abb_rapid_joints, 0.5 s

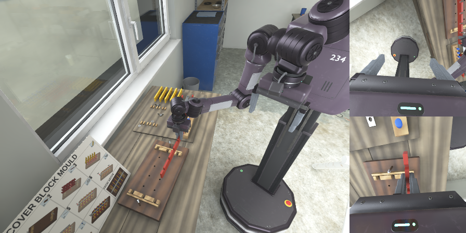R joints -1 5 20 103 19 -104 117, 407 -395 132, -1 0 -100, -42 91 0, 8. L joints 159 4 -126 110 -34 55 -158, 376 -24 479, 0 0 -100, 0 -100 0, 110. Torso joints 855. Base. Camera 845 84 854, -49 -57 -66, -72 69 -5
T_ROB_R: MoveAbsJ [-1.4,4.8,19.7,103.2,19.2,-104.5,117.1], vmax, fine, tool0;
T_ROB_R: g_MoveTo 7.9;
T_ROB_L: MoveAbsJ [159.0,3.6,-125.9,110.3,-34.4,54.7,-157.5], vmax, fine, tool0;
T_ROB_L: g_MoveTo 110.0;
Set_torso [854.7];
Set_base [0.0,0.0,0.0];

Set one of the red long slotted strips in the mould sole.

T_ROB_R: MoveAbsJ [10.0,4.7,12.3,85.9,20.6,-96.8,122.0], vmax, fine, tool0;
T_ROB_R: g_MoveTo 0.0;
T_ROB_L: MoveAbsJ [159.1,3.7,-125.7,110.5,-34.5,54.7,-157.3], vmax, fine, tool0;
Set_base [0.0,-0.1,0.0];
